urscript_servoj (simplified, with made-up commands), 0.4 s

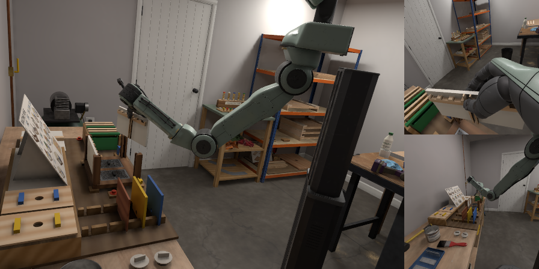R joints -14 37 84 -61 -105 121, 748 -60 314, 63 -36 -69, -48 -88 3, 9, tips 20 41 148, 29 69 150, 5 69 150, -16 70 145. Torso joints 780. Base. Camera 51 1105 679, 28 -92 -29, -93 -33 15
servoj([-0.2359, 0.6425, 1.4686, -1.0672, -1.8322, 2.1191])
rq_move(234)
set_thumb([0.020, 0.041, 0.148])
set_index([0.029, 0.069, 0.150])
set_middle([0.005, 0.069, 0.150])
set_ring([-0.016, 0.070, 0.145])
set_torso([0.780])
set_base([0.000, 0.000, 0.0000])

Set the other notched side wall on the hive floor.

servoj([-0.2431, 0.7469, 1.2274, -1.0947, -1.9455, 2.3411])
rq_move(255)
set_thumb([0.019, 0.068, 0.138])
set_index([0.027, 0.051, 0.142])
set_middle([0.006, 0.060, 0.146])
set_ring([-0.016, 0.065, 0.143])
set_base([0.000, 0.000, -0.0001])
